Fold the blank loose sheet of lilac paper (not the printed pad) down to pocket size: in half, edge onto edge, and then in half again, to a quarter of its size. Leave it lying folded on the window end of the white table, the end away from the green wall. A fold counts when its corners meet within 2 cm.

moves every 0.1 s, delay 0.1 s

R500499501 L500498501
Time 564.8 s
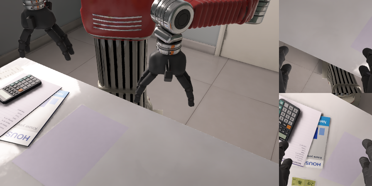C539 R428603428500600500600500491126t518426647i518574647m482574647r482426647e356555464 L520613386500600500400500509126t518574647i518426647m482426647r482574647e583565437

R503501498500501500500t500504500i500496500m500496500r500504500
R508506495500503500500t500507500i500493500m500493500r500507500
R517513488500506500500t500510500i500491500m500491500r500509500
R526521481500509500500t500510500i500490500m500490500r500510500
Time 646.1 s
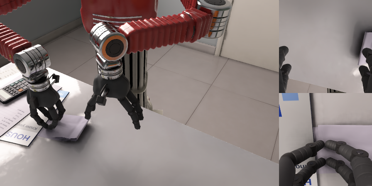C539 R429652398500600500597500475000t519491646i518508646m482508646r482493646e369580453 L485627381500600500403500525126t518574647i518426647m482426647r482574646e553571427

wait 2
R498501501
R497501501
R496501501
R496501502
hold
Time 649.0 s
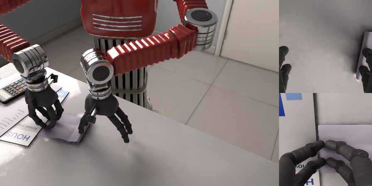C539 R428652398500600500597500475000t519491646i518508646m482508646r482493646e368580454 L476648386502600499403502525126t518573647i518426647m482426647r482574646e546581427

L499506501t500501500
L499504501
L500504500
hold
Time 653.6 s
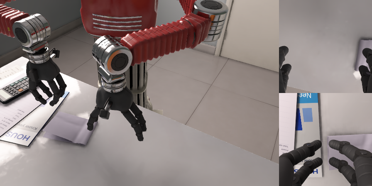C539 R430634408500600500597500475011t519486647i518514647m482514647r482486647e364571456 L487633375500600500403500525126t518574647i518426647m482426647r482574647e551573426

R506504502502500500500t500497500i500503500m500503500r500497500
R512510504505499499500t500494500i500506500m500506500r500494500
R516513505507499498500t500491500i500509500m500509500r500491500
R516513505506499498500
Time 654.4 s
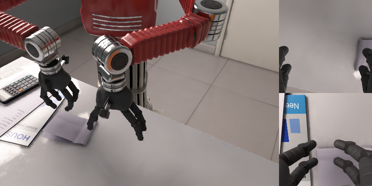C539 R439642411502599513597501477030t519477647i518523647m482523647r482477647e371576451 L487633375500600500403500525126t518574647i518426647m482426647r482574647e551573427

R500520501
R500521501
R500514501
R500503501
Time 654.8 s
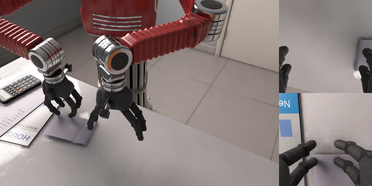C539 R440650411503599513597500477030t519477647i518523647m482523647r482477647e373581451 L487633375500600500403500525126t518574647i518426647m482426647r482574647e551573427

R499491501
R500482501
R504483500
R508494499
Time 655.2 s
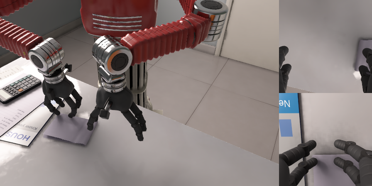C539 R440648411503599513597500477030t519477647i518523647m482523647r482476647e372580451 L487633375500600500403500525126t518574647i518426647m482426647r482574647e551573427

R506509499e506502497
R502518500
R500513501
R500503501
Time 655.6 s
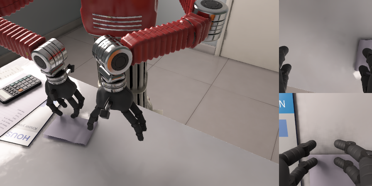C539 R442650410503599513597500477030t519477647i518523647m482523647r482476647e374580450 L487633375500600500403500525126t518574647i518426647m482426647r482574647e551573427

R500491501
R501482501
R505483500
R509494499
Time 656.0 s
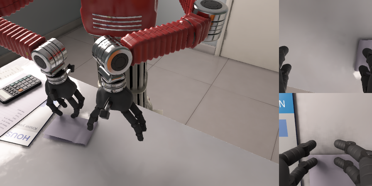C539 R442648410503599513597500477030t519477647i518523647m482523647r482476647e374580450 L487633375500600500403500525126t518574647i518426647m482426647r482574647e551573427

R508509499
R503517499
R500513501
R500502501
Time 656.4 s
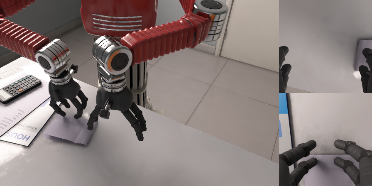C539 R445650410503599514597501477030t519477647i518523647m482523647r482476647e377581449 L487633375500600500403500525126t518574647i518426647m482426647r482574647e551573427

R500491501
R501482501
R506483500
R510494499
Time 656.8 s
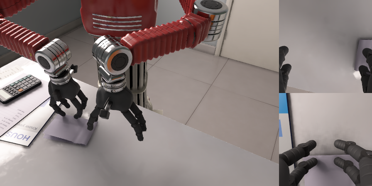C539 R445648410503599513597500477030t519477647i518523647m482523647r482476647e376580449 L487633375500600500403500525126t518574647i518426647m482426647r482574647e551573427

R508509499e508503496
R503518500e504506499
R500514500
R500502501
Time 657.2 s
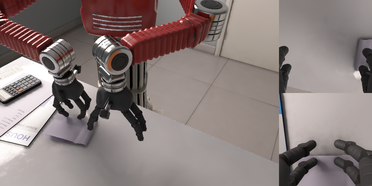C539 R448650409503599513597501477030t519477647i518523647m482523647r482476647e379581447 L487633375500600500403500525126t518574647i518426647m482426647r482574647e551573427

R500491501
R498480501
R492471505496500500500
R485469509493500501500
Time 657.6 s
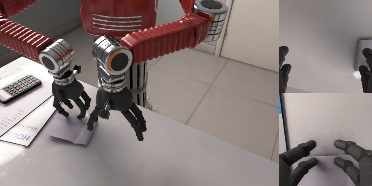C539 R447647409503599513597500477030t519477647i518523647m482523647r482476647e379580447 L487633375500600500403500525126t518574647i518426647m482426647r482574647e551573427

R481468511491500502500
R482471510491500502500
R489481507
hold
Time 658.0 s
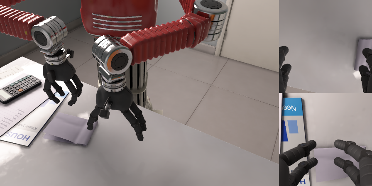C539 R441635412501600501597500477030t519477647i518523647m482523647r482476647e369573452 L487633375500600500403500525126t518574647i518426647m482426647r482574647e551573427

R500499501500500501500
hold
R500498501500500500500
hold
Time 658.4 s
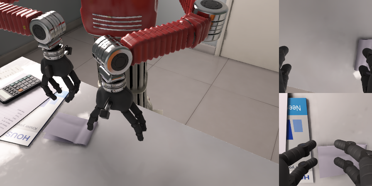C539 R440634413500600500597500477030t519477647i518523647m482523647r482476647e368572453 L487633375500600500403500525126t518574647i518426647m482426647r482574647e551573427

R501500499 L502498501
R508504490 L513493503
R515509479 L526488505
R523514469e531505481 L539483507
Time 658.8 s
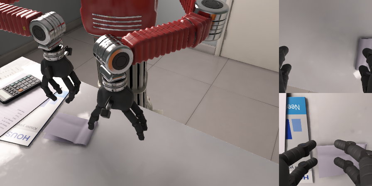C539 R440635411500600500597500477030t519477647i518523647m482523647r482476647e369573452 L489632376500600500403500525126t518574647i518426647m482426647r482574647e553573427

R526518463e538506479 L546480509
R527519462 L550478510
R525518465 L551477510
R516517477 L550478510
